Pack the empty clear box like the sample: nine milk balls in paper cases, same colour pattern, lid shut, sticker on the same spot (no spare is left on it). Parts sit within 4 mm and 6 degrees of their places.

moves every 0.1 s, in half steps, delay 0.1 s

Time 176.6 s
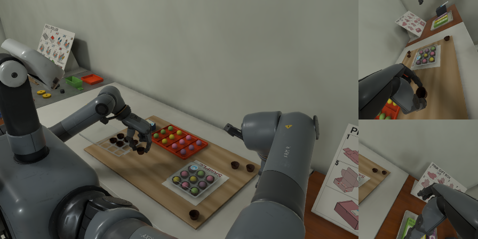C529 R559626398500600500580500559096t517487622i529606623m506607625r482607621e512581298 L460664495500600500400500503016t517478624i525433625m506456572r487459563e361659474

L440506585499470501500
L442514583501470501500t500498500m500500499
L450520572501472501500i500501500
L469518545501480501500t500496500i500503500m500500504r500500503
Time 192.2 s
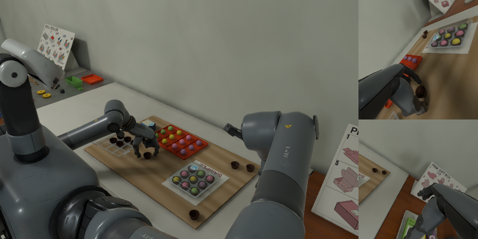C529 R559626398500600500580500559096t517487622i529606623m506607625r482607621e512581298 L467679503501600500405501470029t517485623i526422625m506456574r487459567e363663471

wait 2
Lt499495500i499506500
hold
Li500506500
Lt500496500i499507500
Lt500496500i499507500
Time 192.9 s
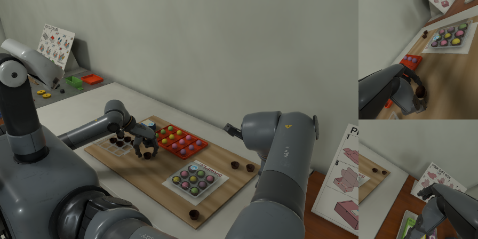C529 R559626398500600500580500559096t517487622i529606623m506607625r482607621e512581298 L467679503501600500405501470021t516480624i526429625m506456574r487459567e363663471

Lt500496500i499507499
Lt500496500i499507499
Lt501498500i500504499
L499492501m500500499r500500498
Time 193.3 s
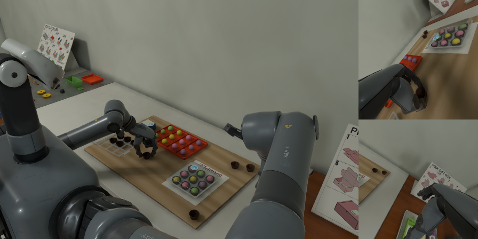C529 R559626398500600500580500559096t517487622i529606623m506607625r482607621e512581298 L467679503500600500405500470016t516479624i525435625m506456574r487459567e363663471

L497480503m500500498
L491466506m500500497r500500497
L484454510t500497499
L469454520
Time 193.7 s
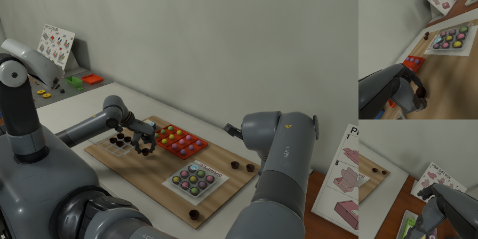C529 R559626398500600500580500559096t517487622i529606623m506607625r482607621e512581298 L465672504501600500405501470017t517479624i525435625m506456572r487459564e363661473

L448468532
L435486539
L432504542
L440510539
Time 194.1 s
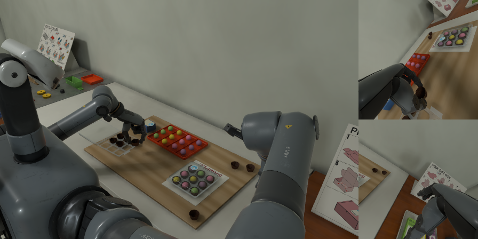C529 R559626398500600500580500559096t517487622i529606623m506607625r482607621e512581298 L450669513501600500405501470016t516478623i525435625m506456571r487459563e356659471

L453510529
L470506518
L484504510
L494502506
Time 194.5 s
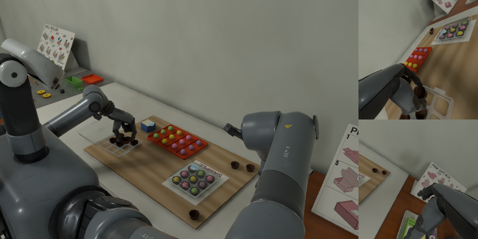C529 R559626398500600500580500559096t517487622i529606623m506607625r482607621e512581298 L445670517501600500405501470016t516478623i525435625m506456571r487459563e352659468

hold
L500500500499500501500
hold
hold
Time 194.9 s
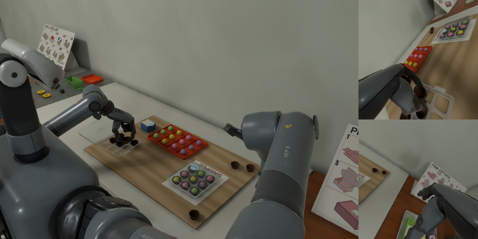C529 R559626398500600500580500559096t517487622i529606623m506607625r482607621e512581298 L445670517500600500405500470016t516478623i525435625m506456571r487459563e352658468

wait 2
L501514499
L504526499
L503524497
L501516499
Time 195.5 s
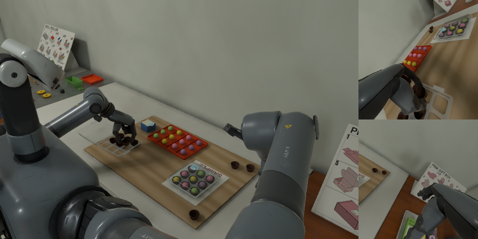C529 R559626398500600500580500559096t517487622i529606623m506607625r482607621e512581298 L445674517500600499405500470016t516478623i525435625m506456571r487459563e352659467

L500508500
hold
L500500500
hold
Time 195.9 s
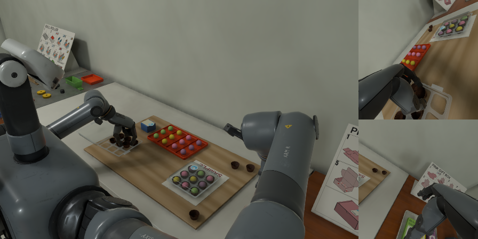C529 R559626398500600500580500559096t517487622i529606623m506607625r482607621e512581298 L445675517500600500405500470016t516478623i525435625m506456571r487459563e352660466

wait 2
Lt500499500i500501500
Lt499500500i500501500
Lt500501500i500499500
Lt500502500i500498500
Lt500503500i500497500
Lt500503500i500497500
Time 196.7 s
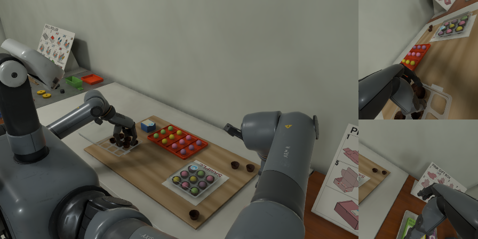C529 R559626398500600500580500559096t517487622i529606623m506607625r482607621e512581298 L445675517500600500405500470019t516480623i525433625m506456571r487459563e352660466

Lt501501500i501495500m500500501r500500501
Lt501498500m500500502r500500502
Lm500500503r500500503
hold
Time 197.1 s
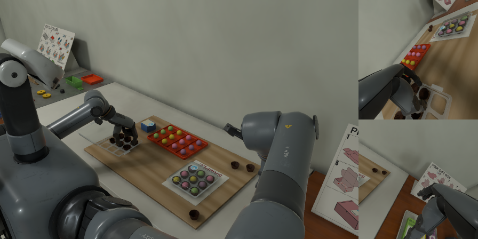C529 R559626398500600500580500559096t517487622i529606623m506607625r482607621e512581298 L445675517500600500405500470022t517481623i526428625m506456573r487459565e352660466

L503492500
L507476499
L524462493
L548458486
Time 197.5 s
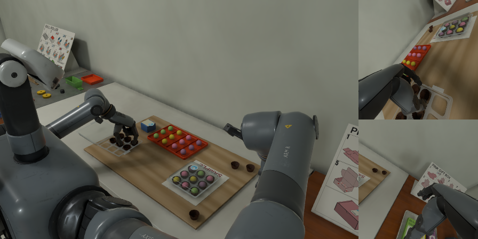C529 R559626398500600500580500559096t517487622i529606623m506607625r482607621e512581298 L446671517500600500405500470021t517480623i526428625m506456574r487459566e353659469

L571466481
L591482475
L602494472
L606500471e583506530
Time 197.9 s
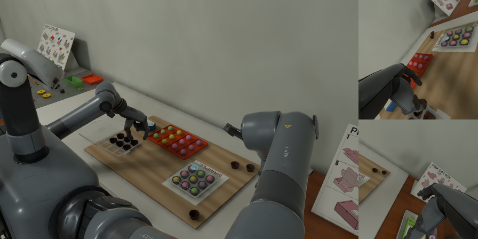C529 R559626398500600500580500559096t517487622i529606623m506607625r482607621e512581298 L463666512500600499405499470021t517480623i526428625m506456574r487459566e367657479

L606500471501498499500
L606500471
L605502469
L605502469501500499500
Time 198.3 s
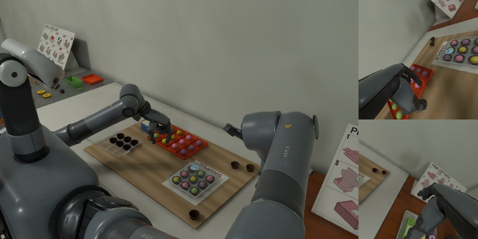C529 R559626398500600500580500559096t517487622i529606623m506607625r482607621e512581298 L486666506499600500405499469021t517480623i526428625m506456574r487459566e386657484

L606500471
L606500471
L606502471
L606502471501498499500
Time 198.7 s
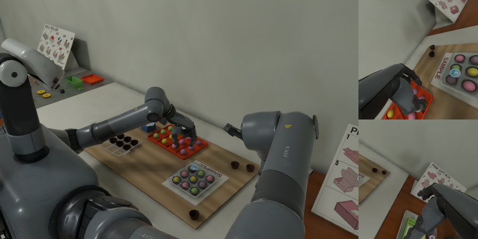C529 R559626398500600500580500559096t517487622i529606623m506607625r482607621e512581298 L509666499499600500405499469021t517480623i526428625m506456574r487459566e407654484

L605500469
L605500469
L605506469
L603516471
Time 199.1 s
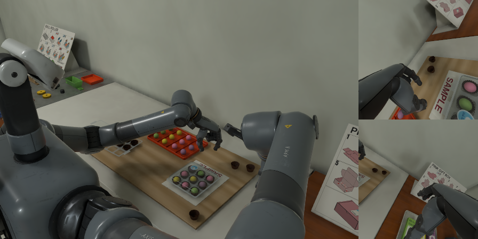C529 R559626398500600500580500559096t517487622i529606623m506607625r482607621e512581298 L532666493499600500405499468021t517480623i526428625m506456574r487459566e427648479

L591522475
L567528482
L540524489500498497500
L518516496
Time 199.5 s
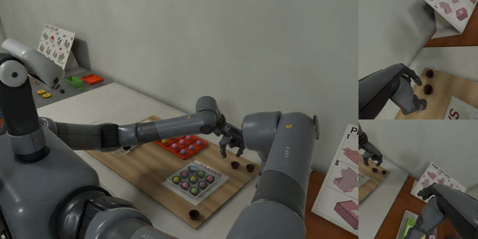C529 R559627397500600500580500559096t517487622i529606623m506607625r482607621e512581298 L550670488499600500405499468021t517479623i526428625m506456574r487459566e440643472

L507508499
hold
hold
hold
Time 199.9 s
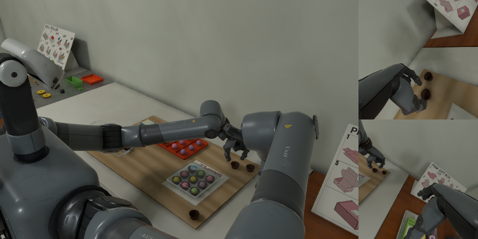C529 R559626398500600500580500559096t517487622i529606623m506607625r482607621e512581298 L552672487500600500405500467021t517480623i526428625m506456574r487459566e440643471

hold
hold
L500518500t500505500i500495500
L501536499
L501534499t500505500
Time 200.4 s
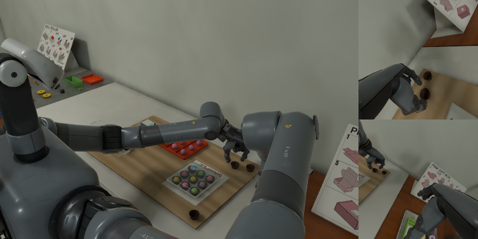C529 R559626398500600500580500559096t517487622i529606623m506607625r482607621e512581298 L552676487500600500405500467026t517483623i526424625m506456574r487459566e440644471

L500522500
L499512501
hold
hold
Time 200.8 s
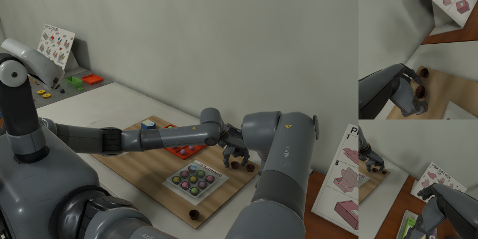C529 R559626398500600500580500559096t517487622i529606623m506607625r482607621e512581298 L552679487500600500405500467029t517485623i526423625m506456574r487459566e440645470

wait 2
Lt500496500i500503500
Lt500494500i499506500
Lt500494500
Lt500496500i499506500
Lt500496500i499506500
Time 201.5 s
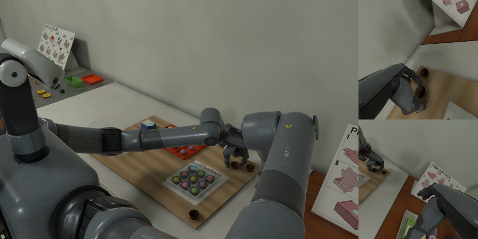C529 R559626398500600500580500559096t517487622i529606623m506607625r482607621e512581298 L552679487500600500405500467020t517479623i526429625m506456574r487459566e440645470

Li499506500
Lt500496500i499507499
Lt500499500i500503499
L499496499m500500499r500500499
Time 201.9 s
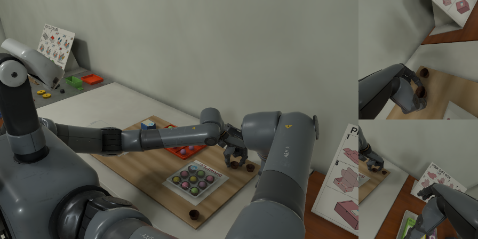C529 R559626398500600500580500559096t517487622i529606623m506607625r482607621e512581298 L552679487500600500405500467016t517478624i525434625m506456574r487459566e440645470

L497482500
L492466503m500500498r500500498
L475448508
L455440511
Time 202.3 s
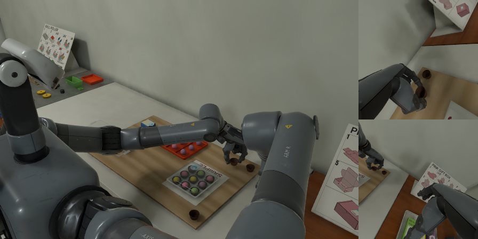C529 R559627398500600500580500559096t517487622i529606623m506607625r482607621e512581298 L549672488500600500405500467016t516478624i525434625m506456573r487459565e438645473

L428456518
L405478524e422528541
L394494529
L391498529
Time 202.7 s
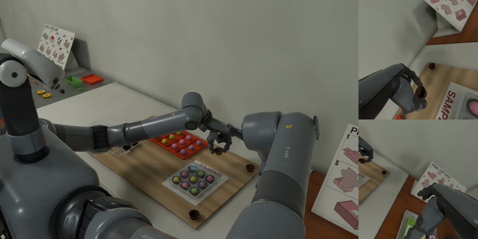C529 R559626398500600500580500559096t517487622i529606623m506607625r482607621e512581298 L530665493501600501405501467016t516478624i525434625m506456572r487459564e423650481

L390502528
L391502526
L392500528499502501500
L391500529
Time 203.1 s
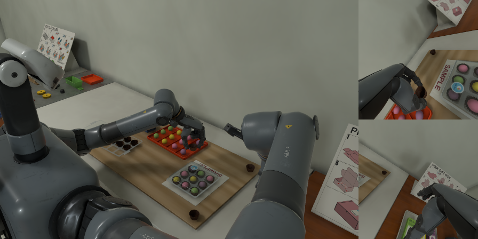C529 R559626398500600500580500559096t517487622i529606623m506607625r482607621e512581298 L507665499501600501405501468016t516478624i525434625m506456572r487459564e402656484

L390502531
L391502529
L391500529
L391500529
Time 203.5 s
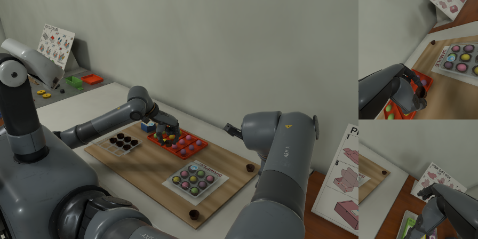C529 R559626398500600500580500559096t517487622i529606623m506607625r482607621e512581298 L483665505501600501405501468016t516478624i525434625m506456572r487459564e380658482

L390502528499502501500
L392502528
L391500529
L391500529e427500457
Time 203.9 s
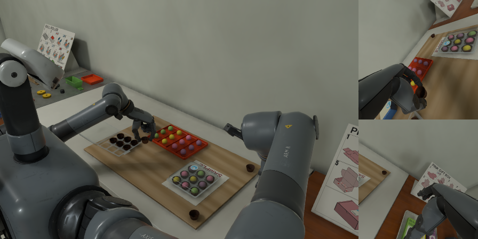C529 R559626398500600500580500559096t517487622i529606623m506607625r482607621e512581298 L459665511501600501405501469016t516478624i525434625m506456572r487459564e360657476

L390502528e434502453
L390502528e441502452
L390506531
L395512528
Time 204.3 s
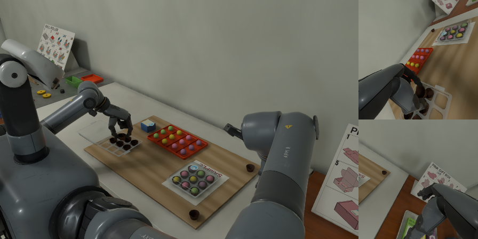C529 R559626398500600500580500559096t517487622i529606623m506607625r482607621e512581298 L436665518501600501405501469016t516478624i525434625m506456572r487459564e347658465

L415518522499502501500
L442518515
L467514510
L484510504
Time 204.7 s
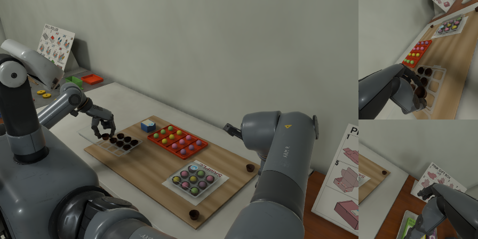C529 R559626398500600500580500559096t517487622i529606623m506607625r482607621e512581298 L422669521500600500405501470016t516478624i525434625m506456572r487459564e342658458

hold
hold
hold
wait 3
L500514500
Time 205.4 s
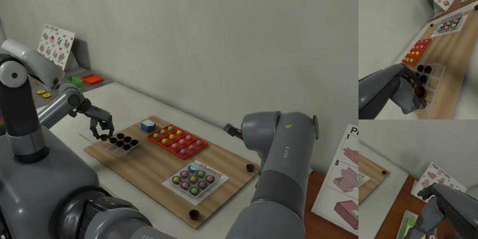C529 R559626398500600500580500559096t517487622i529606623m506607625r482607621e512581298 L421669521500600500405500470016t516478624i525434625m506456572r487459564e342658457

L501528501
L501526501
L501518499
hold
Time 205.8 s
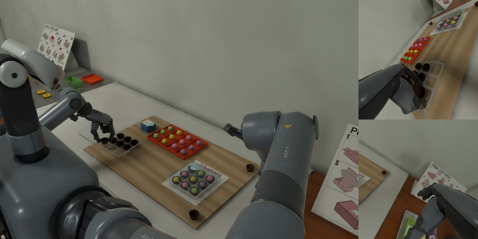C529 R559626398500600500580500559096t517487622i529606623m506607625r482607621e512581298 L422675522500600500405500470016t516478624i525434625m506456572r487459564e342659456

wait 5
Lt500499500i500501500
Lt500501500i500499500
Lt500502500i500498500
Lt500503500i500498500
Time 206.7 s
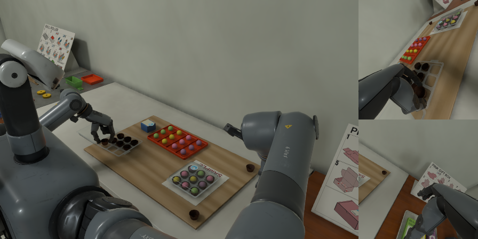C529 R559626398500600500580500559096t517487622i529606623m506607625r482607621e512581298 L422675521500600500405500470018t516479624i525433625m506456572r487459564e342660455

Lt500503500i500497500
Lt500501500i500496500m500500501r500500501
Lt500499500m500500502r500500502
L500498500
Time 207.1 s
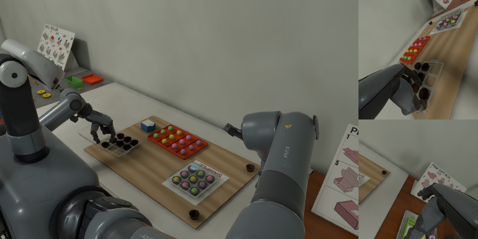C529 R559626398500600500580500559096t517487622i529606623m506607625r482607621e512581298 L422675521500600500405500470022t516481624i526429625m506456573r487459565e342660455

L503484497
L510468490
L524460473
L541460456
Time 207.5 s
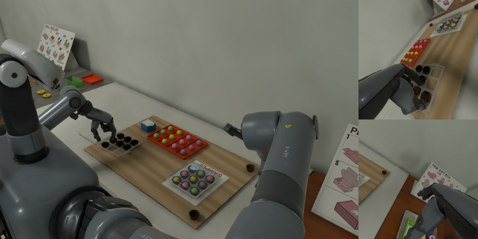C529 R559626398500600500580500559096t517487622i529606623m506607625r482607621e512581298 L424669519500600500405500470021t516480624i526429625m506456574r487459566e342659457

L558474439500504500500
L568490427500508500500
L573498423500512500500
L568498427500516500500
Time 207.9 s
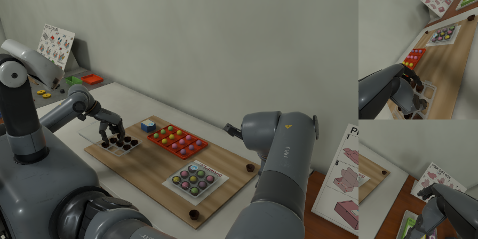C529 R559626398500600500580500559096t517487622i529606623m506607625r482607621e512581298 L438666504500600501403500475021t516480624i526429625m506456574r487459566e345658461

L553500445499512499500
L534502466499508499500e537532500
L526500475499506499500e579578472
L524500476500506500500e629610446
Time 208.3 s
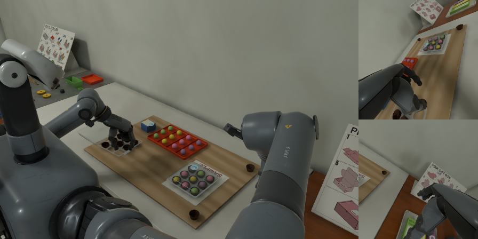C529 R559626398500600500580500559096t517487622i529606623m506607625r482607621e512581298 L447666494500600500402500482021t516480624i526428625m506456574r487459566e355666461

L524500473500506500500e649600431
L528500469500506500500e636568436
L546500452500510503500e628542438
L563500432500514503500e603524451
